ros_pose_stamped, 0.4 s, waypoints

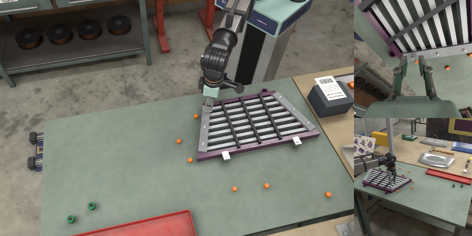R 606 242 85, 0 1 -100, 87 50 0, 28. Base. Camera 1166 628 965, -40 -40 -82, -70 71 -1
pose: {position: {x: 0.6063, y: 0.2418, z: 0.0849}, orientation: {x: -0.499, y: -0.866, z: -0.001, w: 0.003}}
gripper: {position: 0.0275}
base: {forward: 0.0000, left: 0.0000, turn_left: 0.000}

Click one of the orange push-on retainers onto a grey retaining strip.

pose: {position: {x: 0.6406, y: 0.2075, z: 0.0654}, orientation: {x: -0.450, y: -0.893, z: 0.001, w: -0.001}}
base: {forward: -0.0001, left: 0.0001, turn_left: 0.000}
